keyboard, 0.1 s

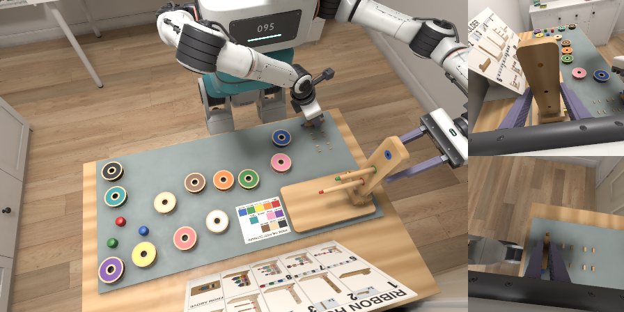R 279 772 564, 44 89 12, 25 0 -97, 13. L 363 603 303, -80 57 -21, -25 0 97, 60. Base. Camera 799, -1 88 48, 100 1 0

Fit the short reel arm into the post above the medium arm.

R> r5 s1 x13 L> x10
